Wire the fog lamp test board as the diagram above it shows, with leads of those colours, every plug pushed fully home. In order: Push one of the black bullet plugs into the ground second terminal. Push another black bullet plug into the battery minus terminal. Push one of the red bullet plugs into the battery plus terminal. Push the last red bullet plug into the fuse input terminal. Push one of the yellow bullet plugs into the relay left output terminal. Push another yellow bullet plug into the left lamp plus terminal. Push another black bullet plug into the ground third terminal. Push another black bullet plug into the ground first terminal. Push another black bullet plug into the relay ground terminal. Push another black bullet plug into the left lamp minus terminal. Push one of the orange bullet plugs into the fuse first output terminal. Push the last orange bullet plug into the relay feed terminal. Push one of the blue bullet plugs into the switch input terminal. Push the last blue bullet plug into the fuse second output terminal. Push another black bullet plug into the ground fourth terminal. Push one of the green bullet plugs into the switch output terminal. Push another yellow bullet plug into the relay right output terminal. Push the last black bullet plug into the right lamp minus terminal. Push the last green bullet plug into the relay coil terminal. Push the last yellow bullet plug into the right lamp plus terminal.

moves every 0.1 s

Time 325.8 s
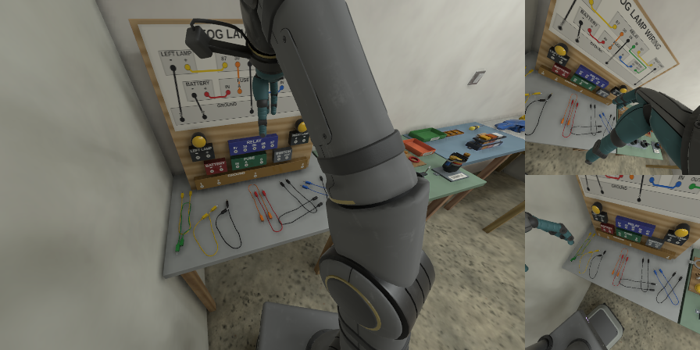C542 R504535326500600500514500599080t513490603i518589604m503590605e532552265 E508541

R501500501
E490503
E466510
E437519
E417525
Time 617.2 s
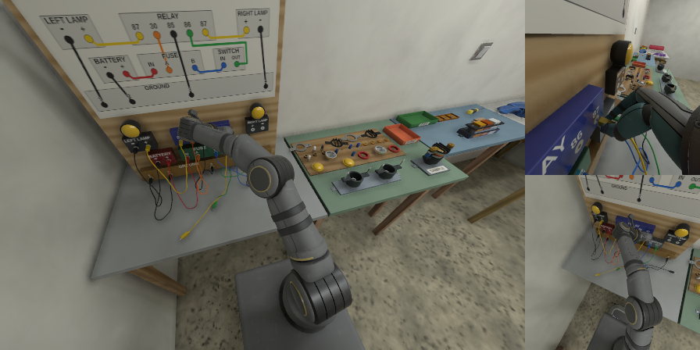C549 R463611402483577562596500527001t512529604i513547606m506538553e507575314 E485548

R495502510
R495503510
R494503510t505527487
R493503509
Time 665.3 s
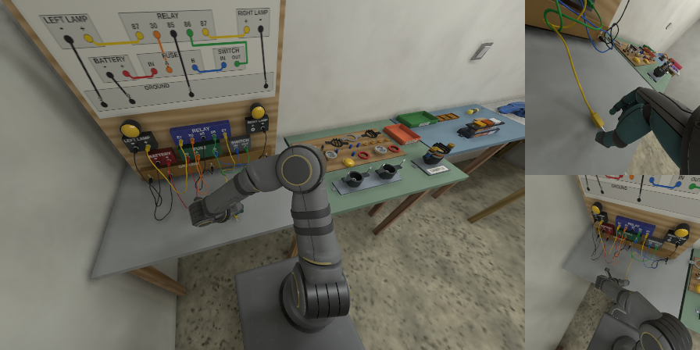C549 R475656334490598514582500558023t512514604i512564605m506536562e522563308 E485548

R501506511500510500500
R501512514500512500500t500505500i500494500
R501517513500511500500t500504500i500494500
R501517509t500504500i500494500
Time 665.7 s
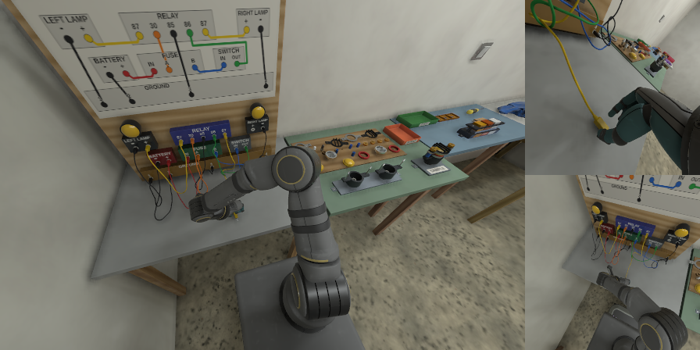C549 R475659338492598515587500549015t513520604i512558605m506536562e520567311 E485548

R501515505t500504500i501494500
R500509501t500504500i501494500
Rt500504500i501494500
R500502500t500504500i501494500
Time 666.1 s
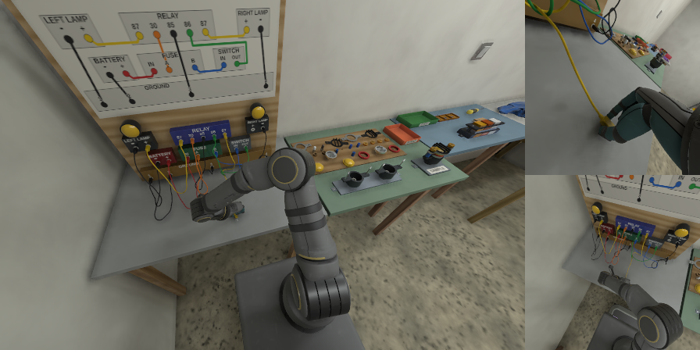C549 R475663339492598516589500546008t513524605i513551606m506536562e518569313 E485548

Rt500505500i501494500
Rt500505500i501494500
Rt500504499i500495498
Rt501508497i501491496m500500498
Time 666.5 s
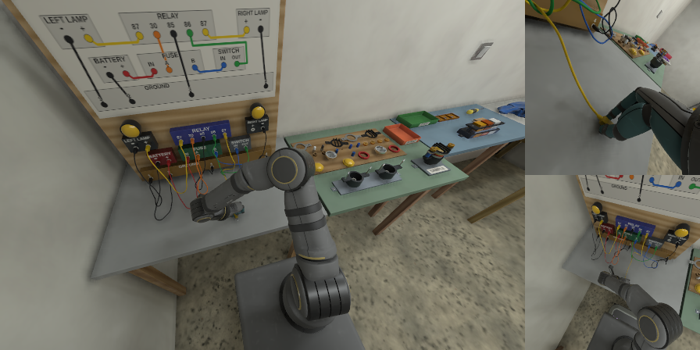C549 R475663339492598516589500546003t513526605i514547606m506536562e518570313 E485548

Rt501513495i502488494m500500497
hold
Rt501514496i502488496m500500497
Rt501513496
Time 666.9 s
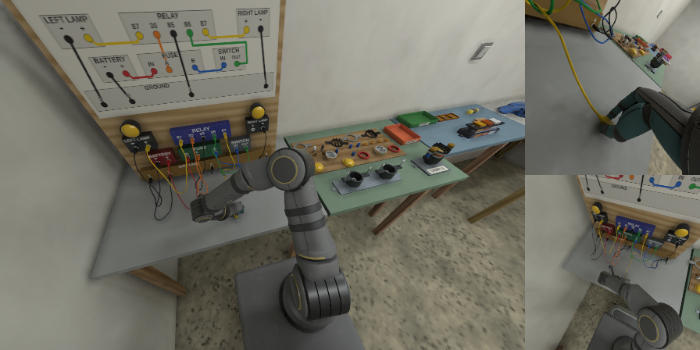C549 R475663339492598516589500546002t513527604i514547605m506536559e518570313 E485548

Ri502487495m500500497
R501499500
R503496501499499500500
R506492501499498500500t502512496m500500497
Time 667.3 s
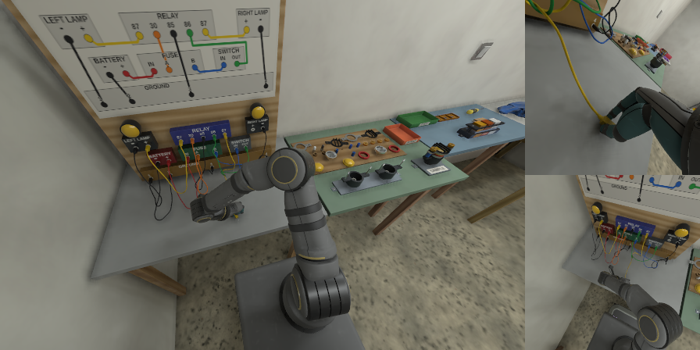C549 R475663339492598516589500546001t512527604i514547606m506536556e518569313 E485548

R513486503498494499500
R522483505498490499500
R533484507497485498500
R543488509497481498500m500501499
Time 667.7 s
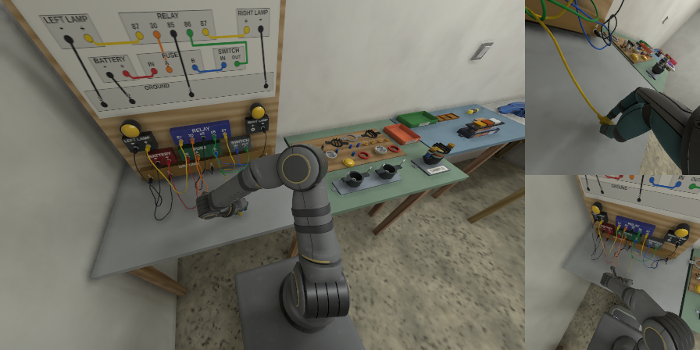C549 R480659340492599513584500554002t512527604i514546606m506536553e524564309 E485548

R550493510496478497500e539473471
R553497510496477496500
R552499510496476496500
R549501510496476495500
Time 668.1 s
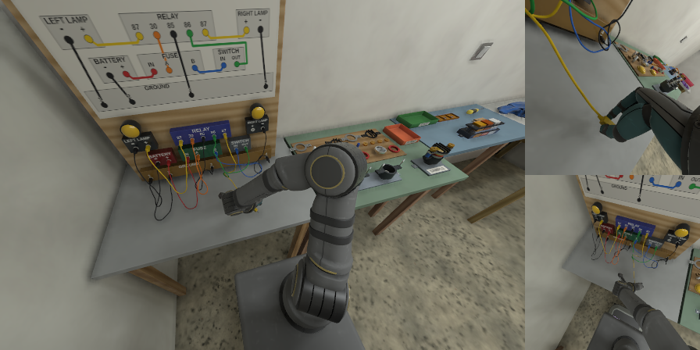C549 R496657343493600507568500573002t512527604i514546606m506537553e536556299 E485548

R543503510497476495500
R535505510497476495500
R519508510497478496500
R502510510498480496500
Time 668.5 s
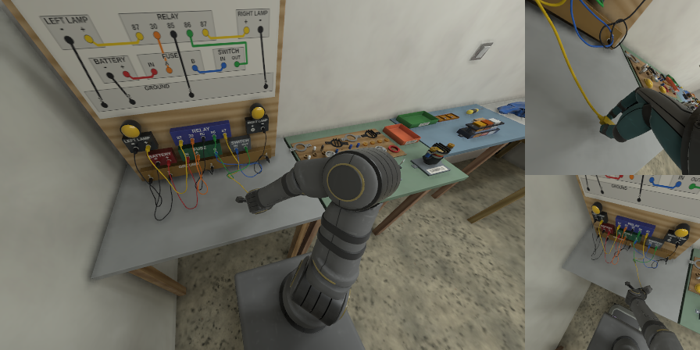C549 R507658346496600502549500587002t512527604i514546606m506537553e540552291 E485548

R489511510498485497500
R483511509499489498500
R484509506499492498500
R487506504500495499500
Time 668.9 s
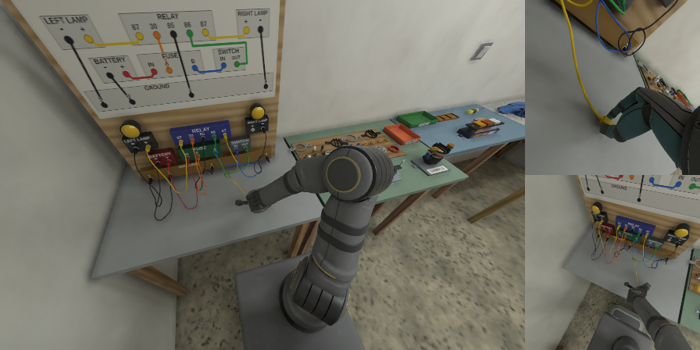C549 R504662348500600500533500594002t512527604i514546606m506537553e542555297 E485548

R492504502t503513496
R495502502500498500500
hold
hold
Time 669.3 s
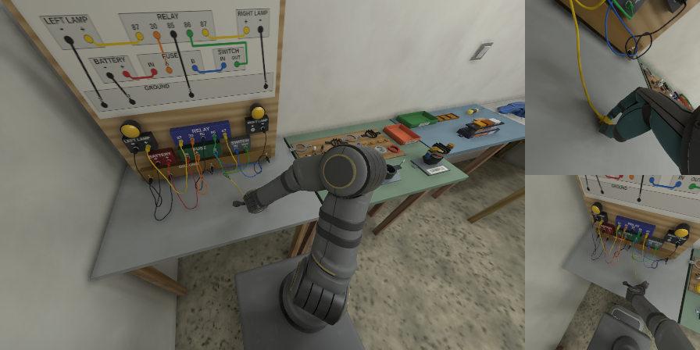C549 R502663349500600499530500595002t513527604i514546606m506537553e541556300 E485548

hold
R501499500t502511497i501489496
R501499500500500499500t501505499i501495499
R500499501499501494500t500499500i501500500
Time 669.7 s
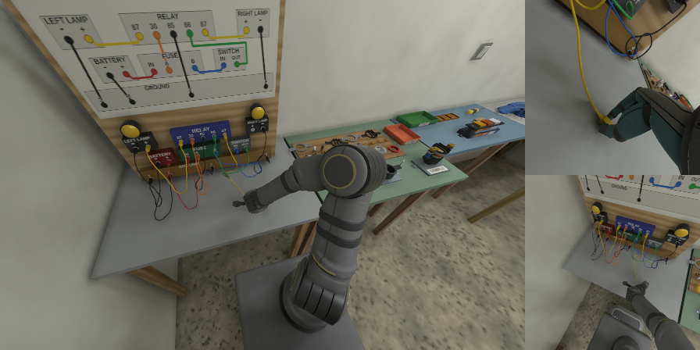C549 R502663349501600499530500595003t514527604i514547606m506537553e541556299 E485548

R498500502497502489500i501501500e494510514
R497500502495504483500t500498500i500501500
R497501502493504480500t500498500i499502500
R497500501492505477500t500496500i499504500
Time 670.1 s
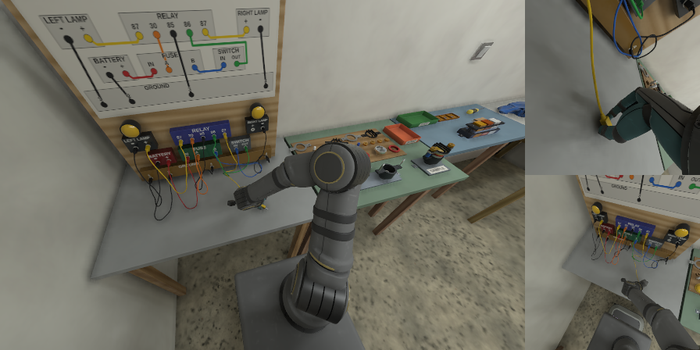C549 R501663349518598494534500594007t513524605i514549606m506537553e538560305 E485548

R497501501491504477500t500494500i499509499m500500502
R496501501491504476500t499496500m500499506
R497502501490505477500t499499500m500499504
R497502501490505477500t500501500m499500505
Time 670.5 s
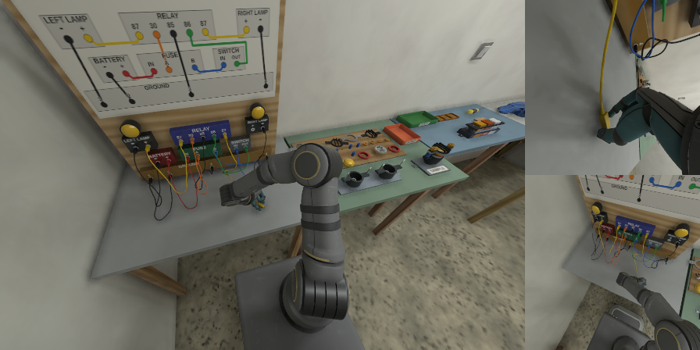C549 R501663349542589483538500592014t513520605i513557605m506536557e531567313 E485548

R497502501490505477500t500501500m499500505
R497502501491504478500
R498502501492503481500m500500502
R499501501494502487500m500500501
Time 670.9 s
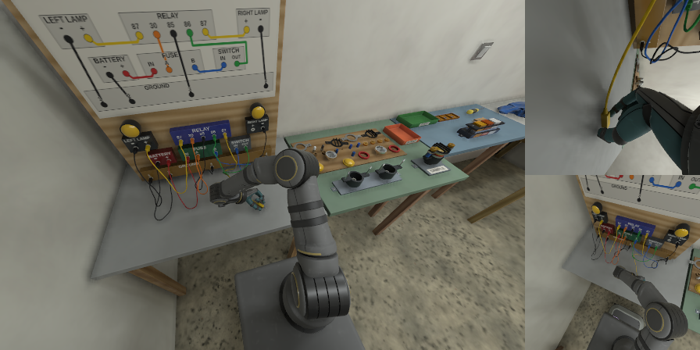C549 R501663349560575472543500590014t513521605i513558605m505536562e522575318 E485548

hold
hold
hold
hold
R498500502500503500500t500503500i500498500
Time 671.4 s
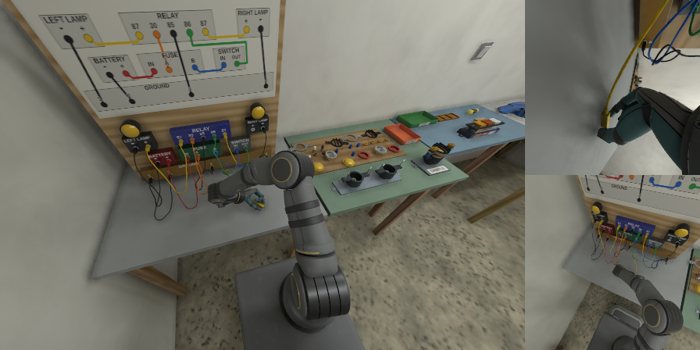C549 R501663349563572470543500590014t513521605i513558605m505536562e520577319 E485548

R496500503500506500500t500506500i500496500
R495501504500509500500
R495501504500509500500t500505500i500496500
R497501503500507500500t500505500i500496500
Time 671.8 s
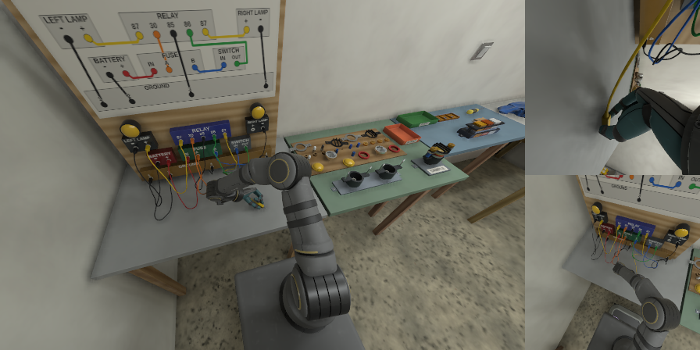C549 R499663350560572465550500587006t513526605i513554605m505536562e518580320 E485548

R498500502t500505500i500496500
Rt500505500i500495500
Rt500501500i500499500
Rt500505498i500495498
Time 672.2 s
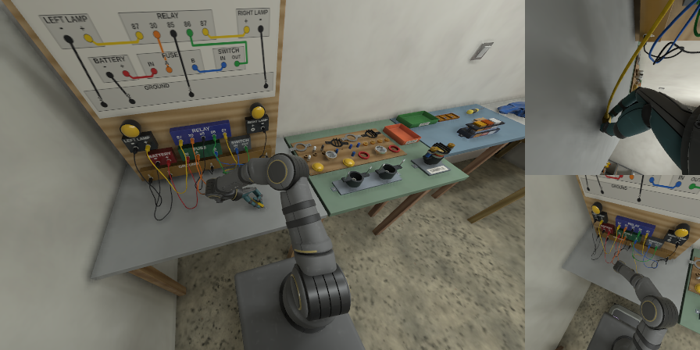C549 R499663350559572463553500585002t513529605i513552606m505536562e518581321 E485548

Rt501510496i501491496m500500498
Rt501512495i502489496m500500497
hold
R501497501m500500497
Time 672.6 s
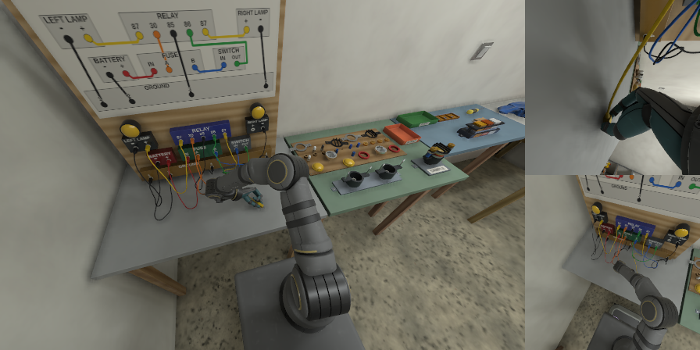C549 R499663350559572463553500585000t513531604i513550605m505536560e518581321 E485548

R503491501
R505484503500499500500i501489496m500500497
R508476506500497500500
R510474511500492500500
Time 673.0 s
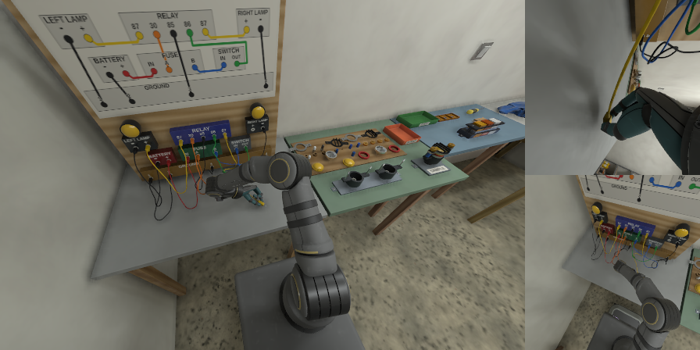C549 R500660351559572464552500585000t513531604i513550605m505537557e519578320 E485548

R513475516500485500500m500500498
R513480519500479500500
R513485521500476500500e520480488
R513488521500475500500m500501498e520481488
